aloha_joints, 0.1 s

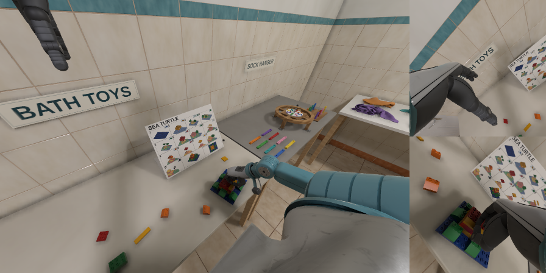R joints -34 47 17 118 51 -46 -6, 316 -398 45, 1 1 -100, 97 25 1, 0, tips 17 40 105, 19 52 106, 6 43 74. L joints 122 -5 -57 62 64 -114 59, 471 -31 598, 0 0 -100, -100 0 0, 96, tips 15 12 123, 21 -106 124, 4 -106 125. Torso joints 385. Base. Camera 109 -54 634, 61 -50 -62, -63 -77 0
[2.126, -0.084, -0.998, 1.084, 1.120, -1.989, 1.023, 1.00, 0.015, 0.012, 0.123, 0.021, -0.106, 0.124, 0.004, -0.106, 0.125, -0.594, 0.820, 0.297, 2.068, 0.893, -0.805, -0.102, 0.00, 0.017, 0.040, 0.105, 0.019, 0.052, 0.106, 0.006, 0.043, 0.074, 0.385, 0.000, 0.000, 0.000]

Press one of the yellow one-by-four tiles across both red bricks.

[2.128, -0.083, -0.996, 1.087, 1.121, -1.992, 1.024, 1.00, 0.015, 0.012, 0.123, 0.021, -0.106, 0.124, 0.004, -0.106, 0.125, -0.619, 0.831, 0.338, 2.112, 0.899, -0.841, -0.075, 0.10, 0.018, 0.028, 0.107, 0.017, 0.068, 0.108, 0.006, 0.043, 0.075, 0.385, 0.000, 0.000, 0.000]
